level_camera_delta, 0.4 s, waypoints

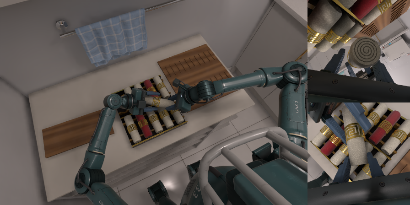R 76 753 365, -57 82 12, 22 0 98, 38. L 12 756 381, 84 48 25, 16 -66 73, 62. Base. Camera 893, 0 90 44, 100 0 0

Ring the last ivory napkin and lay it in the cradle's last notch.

R482503500500509500489 L451480492504500507528 B500500500
